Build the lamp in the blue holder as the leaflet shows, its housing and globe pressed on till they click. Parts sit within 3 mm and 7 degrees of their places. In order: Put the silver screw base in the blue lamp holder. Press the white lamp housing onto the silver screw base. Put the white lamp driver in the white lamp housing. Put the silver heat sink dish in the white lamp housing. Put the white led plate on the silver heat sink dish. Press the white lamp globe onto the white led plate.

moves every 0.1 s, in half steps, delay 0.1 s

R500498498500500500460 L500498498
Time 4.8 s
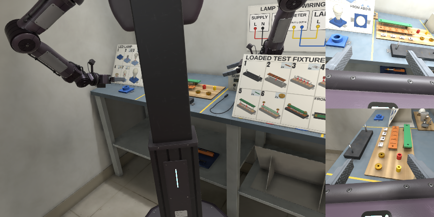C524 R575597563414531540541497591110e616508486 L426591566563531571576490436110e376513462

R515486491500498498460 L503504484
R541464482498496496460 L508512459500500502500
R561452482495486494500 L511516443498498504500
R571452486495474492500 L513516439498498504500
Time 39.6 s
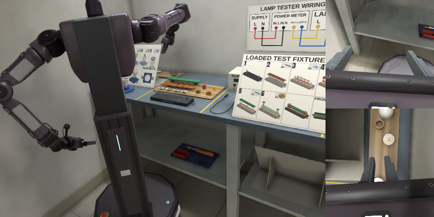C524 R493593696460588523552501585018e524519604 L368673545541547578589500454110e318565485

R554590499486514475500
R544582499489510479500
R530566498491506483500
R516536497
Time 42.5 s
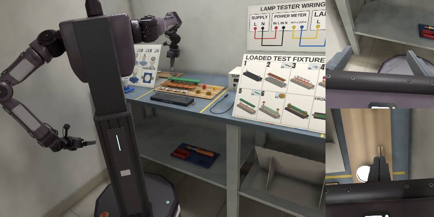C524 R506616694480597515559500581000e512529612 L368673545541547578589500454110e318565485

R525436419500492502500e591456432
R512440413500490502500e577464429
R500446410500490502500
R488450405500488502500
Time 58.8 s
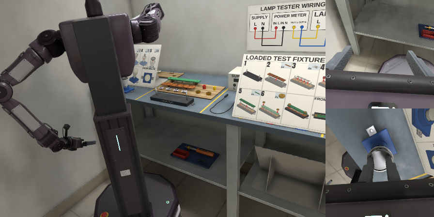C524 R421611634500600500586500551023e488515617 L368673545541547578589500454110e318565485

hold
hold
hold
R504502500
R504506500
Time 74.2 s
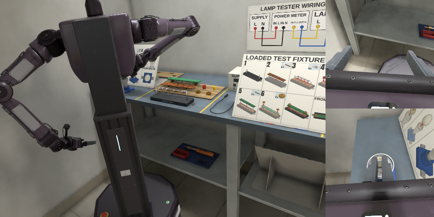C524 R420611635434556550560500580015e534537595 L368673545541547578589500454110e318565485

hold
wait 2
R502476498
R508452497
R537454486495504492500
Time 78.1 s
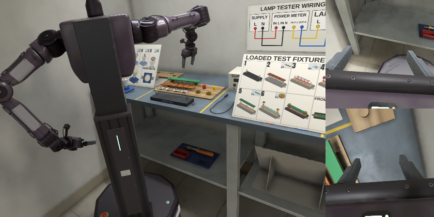C524 R533612663484597520577500564078e546524578 L368673545541547578589500454110e318565485

B510507508
B521515517
B531523525
R491498507 B539530531
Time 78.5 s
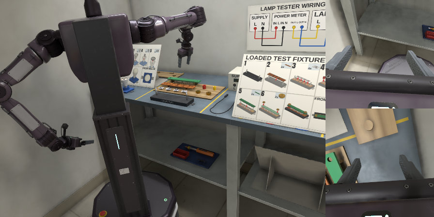C524 R523611672483596520575500566078e541524585 L363672548538547580590500457110e315565486

B545534535
B548536538
B548536539
B545534537
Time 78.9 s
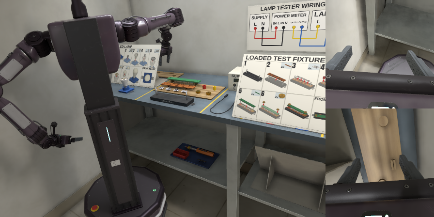C524 R486612700481597517567500574078e516524614 L340673559529547583594500467110e302565491

B540531533
B534526527
B526519520
B515511513
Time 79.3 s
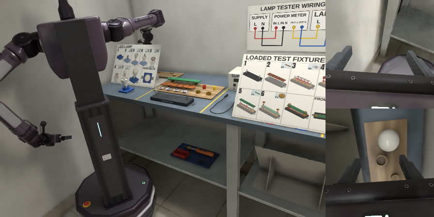C524 R452611720480597515559500580078e489524638 L321673565521547586597499476110e289565494

hold
hold
hold
hold
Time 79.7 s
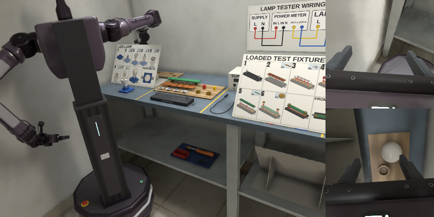C524 R448611721479597515558500581078e483524642 L319673565520547586597500478110e286565494

hold
hold
hold
hold
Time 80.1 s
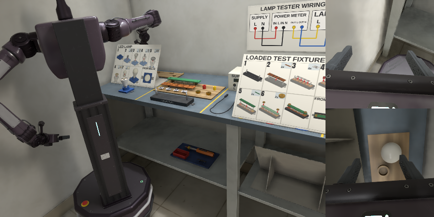C524 R448612722479597515558500581078e483524643 L319673566520547586597500478110e286565495

hold
hold
R512524515
R525550532
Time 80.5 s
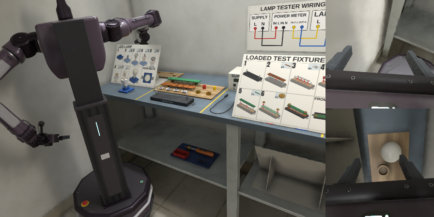C524 R448612723479597515558500581078e483524643 L319673566520547586597500478110e286565495

R522556530
R510550520
R503540509
R497530503
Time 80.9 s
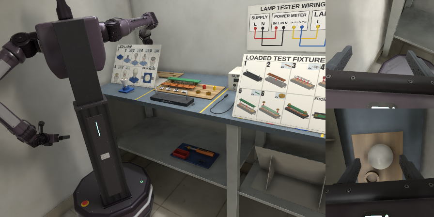C524 R452624729479597514558500581078e477527649 L319673566520547586597500478110e286565495

R493526502
R493526502
R496516501
hold
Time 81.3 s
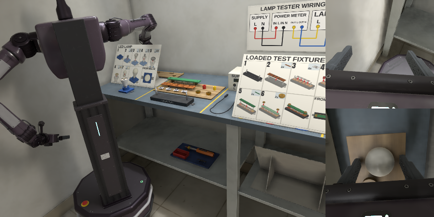C524 R451631729479597515558500581078e474530651 L319673566520547586597500478110e286565495

hold
R499496496500500500466
hold
hold
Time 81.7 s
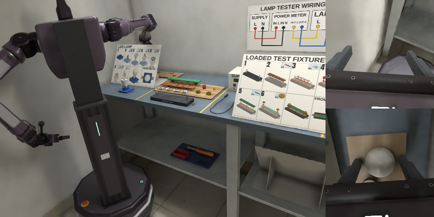C524 R451631729479597515558500581078e474530651 L319673566520547586597500478110e286565495

hold
hold
hold
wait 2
R499478497
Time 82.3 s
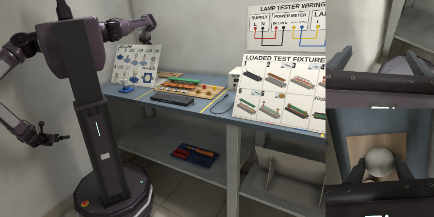C524 R451631729479597515558500581057e474530651 L319673566520547586597500478110e286565495

R496460494
R489452484
R482452473
R478458470
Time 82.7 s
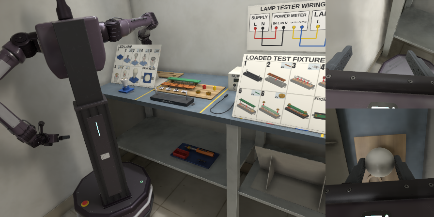C524 R449623727479597515558500581057e477528649 L319673566520547586597500478110e286565495

R482466473500500500500
R489480484
hold
R498498499
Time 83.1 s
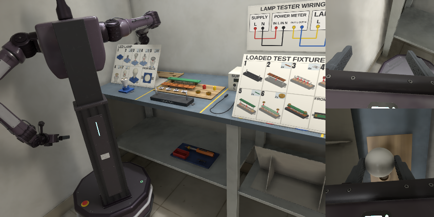C524 R446617723479597515558500581057e481526645 L319673566520547586597500478110e286565495

hold
hold
B494496495
B485489488
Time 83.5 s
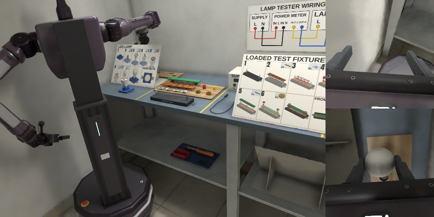C524 R447617723479597515558500581057e481526645 L319673566520547586597500478110e286565495

B474482479
B464476472
B456471466
B452468462
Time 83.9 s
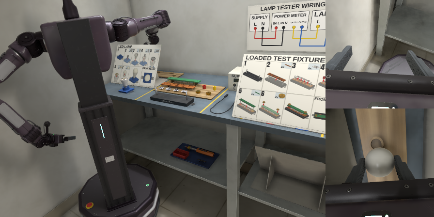C524 R471617709481597516564500577057e497526631 L333673562526547584596500471110e293565493

B449466460
B449466460
B452469463
B458472466
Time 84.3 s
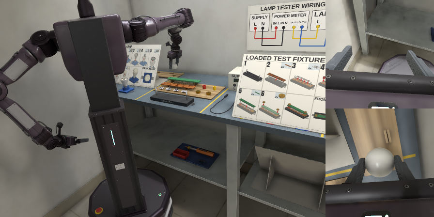C524 R513617681482597519573500568057e528526602 L357673552536547580591500459110e309565489

B465476471
B474482479
B484489487
hold
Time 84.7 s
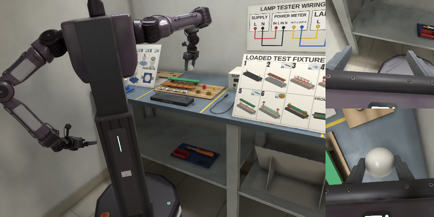C524 R536617661484597520578500562057e547526578 L371672544542547577588500452110e319565485

hold
hold
hold
hold
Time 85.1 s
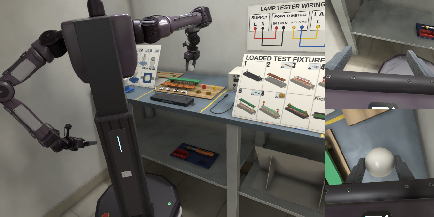C524 R536617661484597520578500562057e549526576 L371673545543547577588500452110e320565485

hold
hold
hold
R492496496
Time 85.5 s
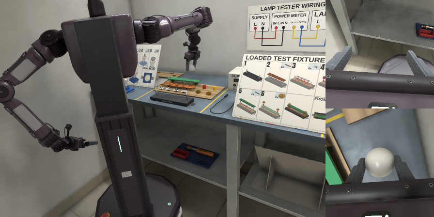C524 R537617660484597520578500562057e549526576 L371673544543547577588500452110e320565485

R471490481
R443484464
R424480449
R414476444
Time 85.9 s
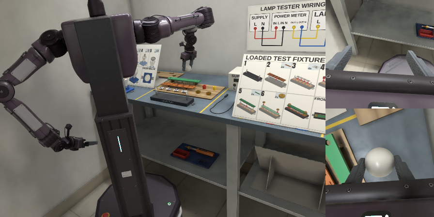C524 R528615655484597520578500562057e551526572 L371673544543547577588500452110e320565485

R412474442
R412474442
R412476440
R412476440
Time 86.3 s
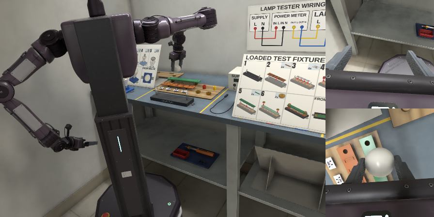C524 R509610643485597521579499562057e553527565 L371673544543547577588500452110e320565485

R410478442
R408482446
R406488452e484480535
R404492458
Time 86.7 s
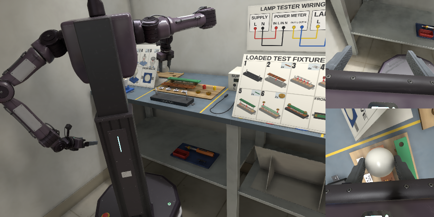C524 R489605631484597520579500562057e553527567 L371673544543547577588500452110e320565485

R399492464
R397496468
R395498476
R395500482
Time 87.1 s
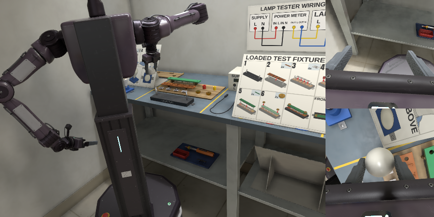C524 R466605624485597520578500562057e545521581 L371673544543547577588500452110e320565485

R394502490e412478586
R394504498
R398506508
R401508518
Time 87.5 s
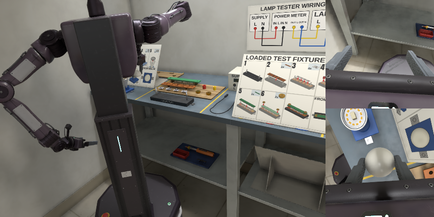C524 R442606623485597520578500562057e526517601 L371673544543547577588500452110e320565485

R415506526
R435506527
R467504517
R494500504
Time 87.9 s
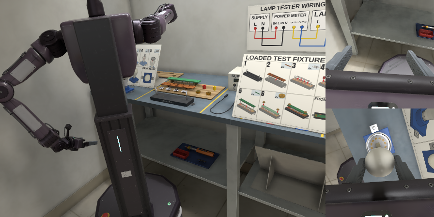C524 R425607628485597520578500562057e507518611 L371673544543547577588500452110e320565485

hold
hold
hold
hold
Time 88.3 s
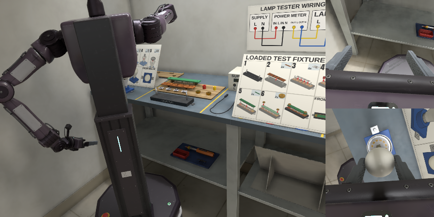C524 R425607629484597520578500562057e506518611 L371673544543547577588500452110e320565485

hold
R506500498
hold
hold
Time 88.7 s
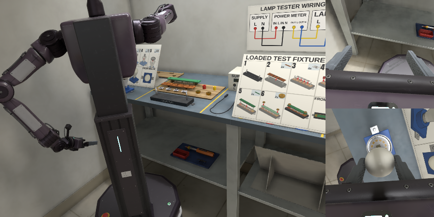C524 R425607629484597520578500562057e506518611 L371673544543547577588500452110e320565485

hold
R496500506
R492502512
R490502512
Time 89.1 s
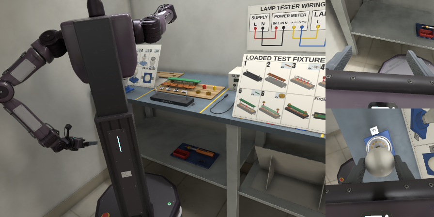C524 R425608630484597520578500562057e506518611 L371673544543547577588500452110e320565485

R490502512
R490502512
R489506514
R494508510
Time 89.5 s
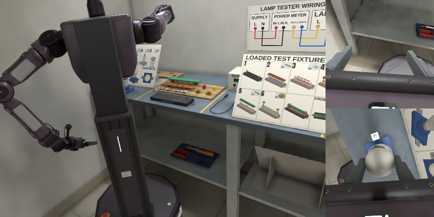C524 R422609633484597520578500562057e503519612 L371673544543547577588500452110e320565485

R498510504
R500508500
R502506498
R502506498
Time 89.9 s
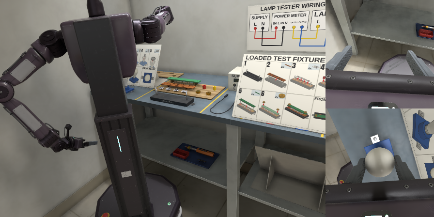C524 R421611634484597520578500562057e501520613 L371673544543547577588500452110e320565485

R502508498e500496500
R504512498
R504516496498500500500
R504518496
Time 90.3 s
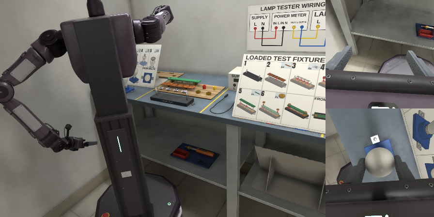C524 R421611634484597521578500562057e501520613 L371673544543547577588500452110e320565485

R506522496
R506526496496500498500
R504528494
R506528492
